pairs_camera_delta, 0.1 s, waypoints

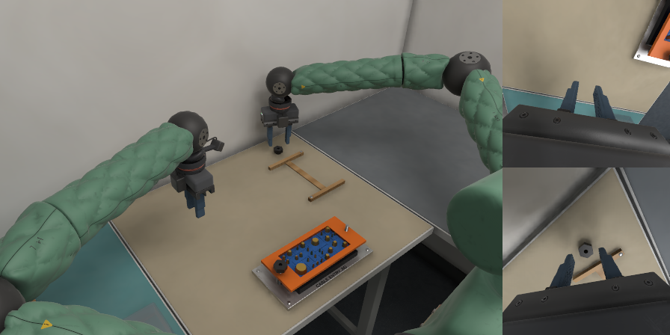R 89 -87 1423, 1 80 61, 98 -14 16, 46. L -130 93 1027, 1 79 61, 60 49 -64, 29. Camera 1653, -1 -79 -61

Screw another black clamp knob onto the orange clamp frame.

R: position x=-1 y=+1 z=-1 rotation rx=+0.1 ry=+0.2 rz=+0.2 | L: position x=+0 y=+1 z=+0 rotation rx=+0.3 ry=+0.1 rz=-0.3
